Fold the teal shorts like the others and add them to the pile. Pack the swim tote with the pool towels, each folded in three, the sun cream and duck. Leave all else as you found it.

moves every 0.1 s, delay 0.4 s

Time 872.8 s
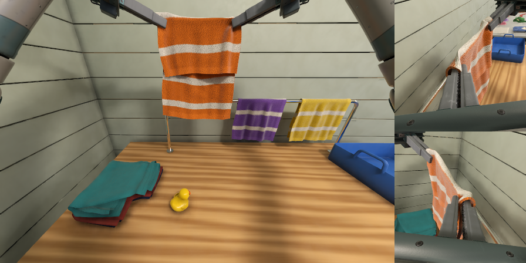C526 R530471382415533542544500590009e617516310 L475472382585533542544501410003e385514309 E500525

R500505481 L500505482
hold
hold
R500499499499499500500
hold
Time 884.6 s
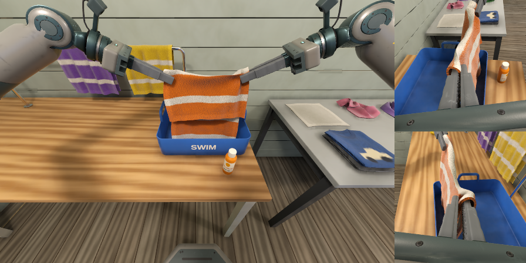C543 R536546360417551522526500597009e648554297 L481547359583551524528500404003e360548302 E500542

R499517530500499498500 L499517531500501502500e514510515
R500518529 L499518528
R500519527500500499500 L499519528
R500519527500500499500 L500520526500500501500
R499520526500500498500 L500520526
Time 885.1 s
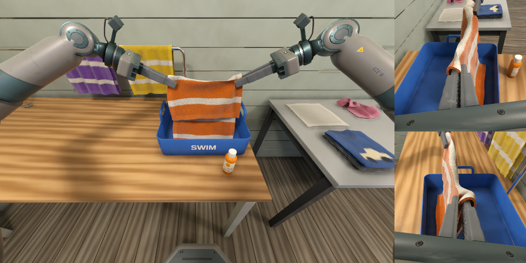C543 R536554373417553520523500597009e643557304 L481555372582553522526500403003e365552308 E500542

R500521526 L499521526500500502500
R500522525500501498500 L499522525
R500523524500501498500 L499523524500500502500
R499523521 L500523521500500502500
R499524518500500497500 L500524518500500503500e511506509
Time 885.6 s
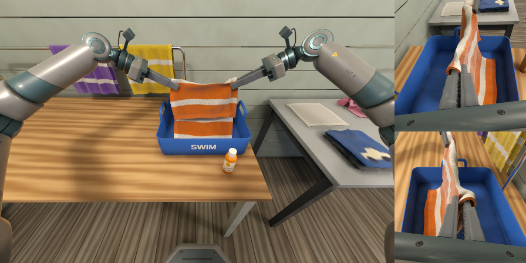C543 R536562385418555519522500598009e637560310 L481563384581554521525500403003e370556313 E500542

R500523515500500497500 L500523515500500503500
R500519511 L500519511500500503500
R500515507499501498500e494501505 L499514507
R500508503 L500508503
R500503501 L500503500500500501500
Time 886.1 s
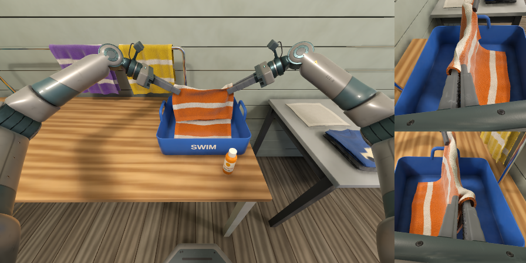C543 R536573394420557518522500597009e632563314 L481574394580557520525500403003e375559317 E500542

L500501499
hold
hold
hold
hold
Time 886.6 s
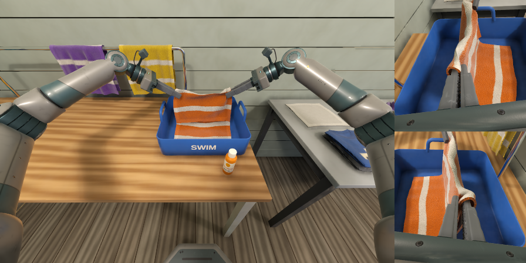C543 R536578396421559518523500597009e631564315 L480579396578559521525500403003e376560318 E500542

hold
hold
hold
hold
hold
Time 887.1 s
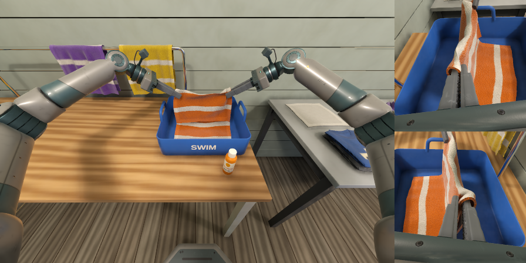C543 R536578397421559518523500597009e631564315 L480579396578559520525500403003e376560318 E500542

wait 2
R500504498 L499503498
R499509496500500499500 L499507496499500501500
R499516494500499497500 L499513493499500502500
R499519491500499496500 L499516490499500503500
R500520486 L499518486499500503500
R500519482500500497500 L500518483499500503500
R501518479499500497500 L500517479499501503500
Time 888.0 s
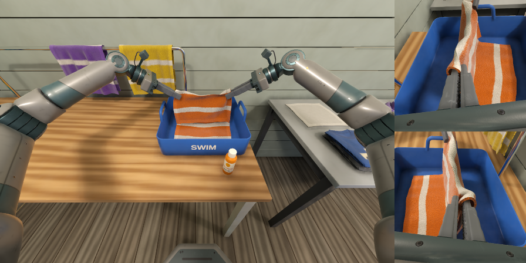C543 R536580396422560518523500597009e631565314 L480581395578560520525500403003e375561317 E500542

R501517478499500497500 L500517477500501503500
R500517477499500497500 L500517477499501503500
R500516477 L500517477499500503500
R500515477500500497500 L500515477499500503500
R501515477499500497500 L500515477
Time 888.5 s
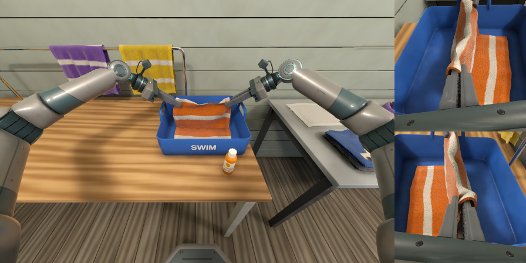C543 R536589389425564518523500597009e635568311 L480589388575563520525500403003e372563315 E500542

R501515477 L500515477500501502500
R500515477499500498500 L500516477499501503500e494502494
R500516478499500498500 L501515477e495500495
R500515478499499497500 L500515477499501503500
R500516477 L500515477
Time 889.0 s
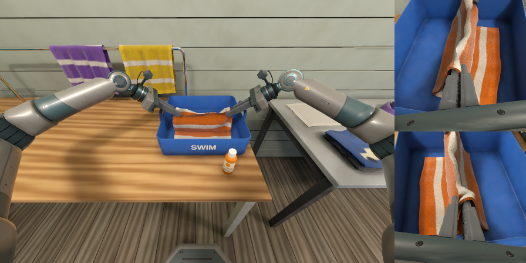C543 R536596380428567517523499597009e640570306 L480596379572566519526500403003e368565311 E500542

R500515478500500498500 L500515477499500502500
R500515477500500498500 L500515477499500502500
R501515477499500497500 L500515477499500503500
R501514479 L500515479
R500513481499500498500 L500513481499501502500
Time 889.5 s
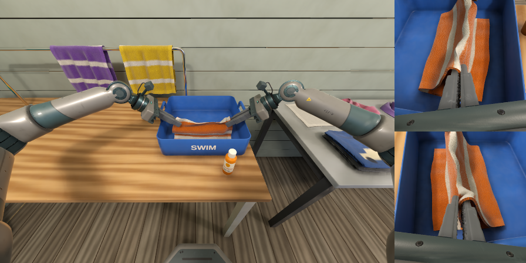C543 R536604371430569516522500597009e644572301 L481604370570569518525500403003e365566308 E500542

R500511485 L500511484
R500508488500500499500 L500507487500501501500
R500504492 L500504492
hold
hold
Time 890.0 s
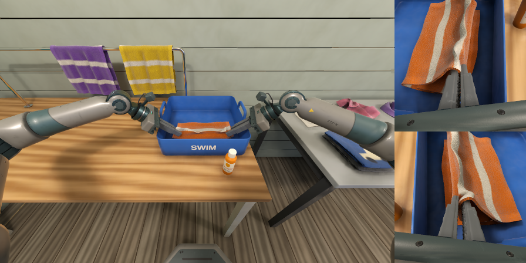C543 R536610362432571516523500597009e647573297 L481610361568571517525499403003e363568305 E500542

R500499499
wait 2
R500499499501498499500 L499499498501502501500
R500499498502496499500 L499499498503504501500
R500499497504493498500 L499499497504507502500
R500499496506490498500 L500500497506510502500
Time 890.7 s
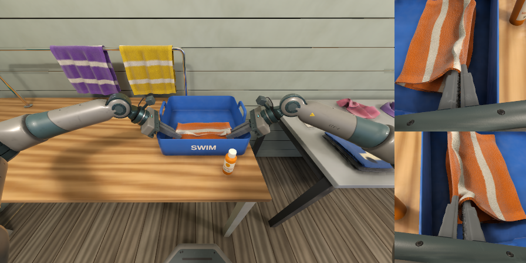C543 R536611361432572516523500597009e647574296 L481611360568572517525500403003e362568305 E500542

R500499496507489498500 L500500496506511503500
R500499497507489498500 L500500496507512503500
R500499497506489497500 L500499496507512502500
R500499496506488497500e497498505 L499499496507512502500e502498503
R501499496506488497500 L499499497507512502500
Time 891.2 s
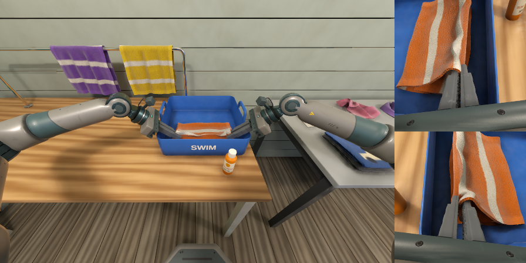C543 R536611360432572513512493599009e647574297 L481611359567572515515506401003e363569305 E500542

R501500496507489498500 L499499497507511503500
R501499496506490498500 L500499496507511503500
R500499497506490498500 L500499496506510502500
R500499497505492498500 L499499497505508502500
R500499498504494499500 L499500498504506501500
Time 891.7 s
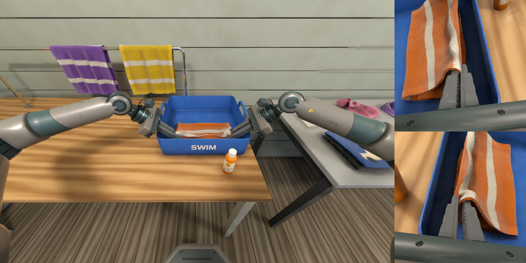C543 R536611359433574509495484599009e646573298 L481611358567573510498516401003e363568306 E500542

R500499498
hold
hold
hold
hold
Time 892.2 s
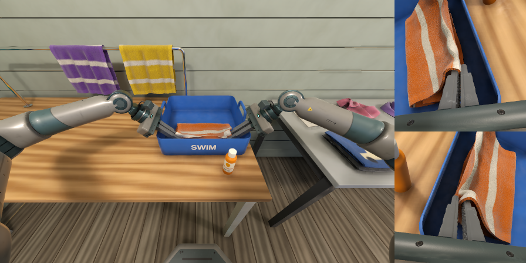C543 R536611358433574506484477596009e645573299 L480611357566574508486523404003e364568307 E500542

hold
L499499499
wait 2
R500499499500499500515 L499499499500501500516
hold
L500499498
R500498499 L500498498
R504495498 L497495498
R508490497 L492490497
R512486496 L488486496
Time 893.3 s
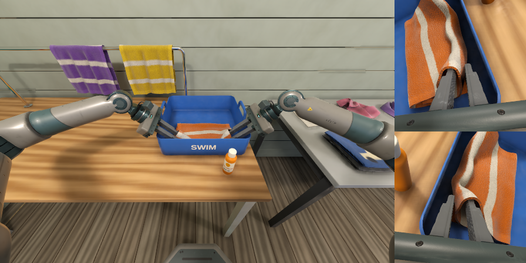C543 R537611358433574506483477596024e645573299 L480611357567574508486523404019e364568306 E500542

R514483495 L485483494
R515481495 L484482494
R516480495 L484480495
R519478496 L481478495
R522475496 L478475496
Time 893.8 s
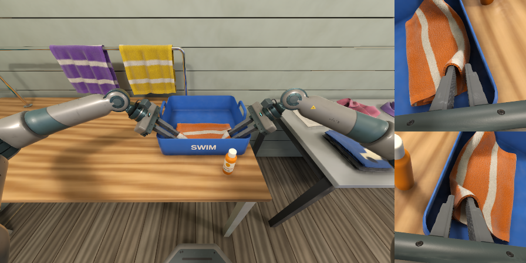C543 R539608357433574506483477596024e647572297 L478608356567574508486523404019e361566304 E500542

R525471497 L475471497
R525470498 L474470498e489485487
R518478499e504489495 L481478499e494489492
hold
R503496499
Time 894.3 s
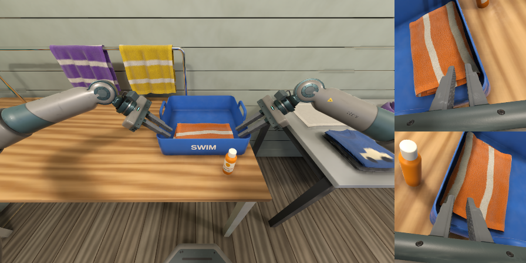C543 R547599356433574506483477596024e651568292 L470599354567574508486523404019e357563299 E500542

hold
hold
R500494499499503501500 L499494499499498499500
R499488500498505502500 L498488499498495498503
R499480502496510503500 L497479501496490496500
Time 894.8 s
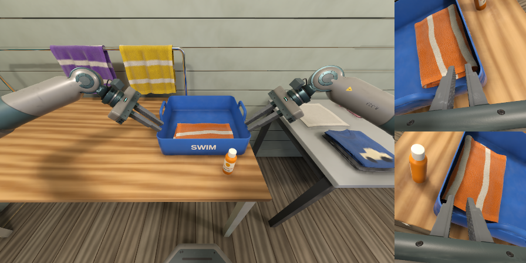C543 R553593356433574506483477596024e652565290 L464593355567574508486523404019e355560296 E500542

R498474503494513505503 L497474503495487495504
R498472505493515506500 L496471505494485494500
R498472507493515506500 L496471507494485494500
R498472510494515506500 L496472509493485494500
R499473511494516506503 L495473511493485494504
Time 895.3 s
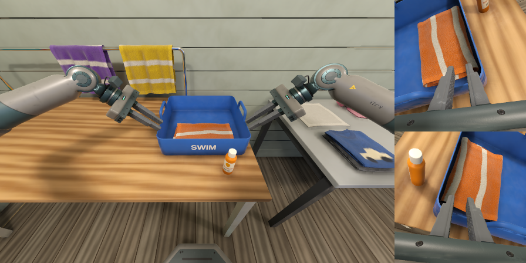C543 R553588356432573508491480598024e653563289 L463589355568573510493520402024e353558294 E500542

R499475512494516506500 L495474512493484494500e498491497
R499476513493516506500 L495476513494484494500e498489496
R498477514494515506500 L495478514495485494500
R498479516495515506503e498493503 L495480516496485493504
R498479521499514506500 L495480521498486493500
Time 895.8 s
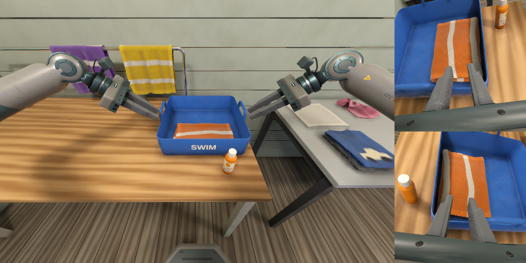C543 R552577360429568517515490598030e653560289 L461577359571568519517510402028e352555292 E500542

R498481526501514506500 L495480526501486494500
R497482534503514506500 L495481534503487495500
R497483542504514506504 L495481541504486495504
R497483549504514506500 L495483549504486494500
R497484554504513506500 L494483554504486494500
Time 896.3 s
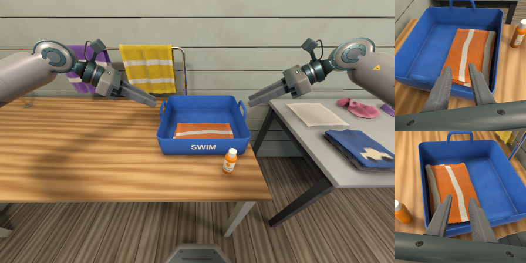C543 R552568368428563529536499593033e653556290 L459568366572563531539501408032e351551291 E500542

R496484560504513505500 L494484560504487494500e515497520
R496485564504514505503e476496531 L493485563504487495503
R496486564504513505500e476494529 L494487564504487495500
R497488559504512505500e475496529 L495488559504488495500
R498491549504510504500e479499523 L495491549503490496500
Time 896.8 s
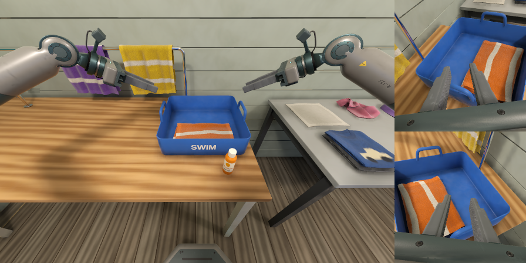C543 R550561387430555545554499584037e647556298 L457560386568555547556501417036e355550297 E500542

R499493538503508503500 L496493537503492497500
R500496522 L498496522
hold
R500498501
hold
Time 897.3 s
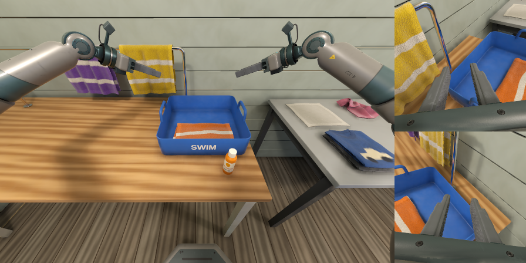C543 R549556412435549559567500574040e638554308 L454556411563548561569500428039e363549306 E500542

hold
E500499
E500486
E500468
E500457
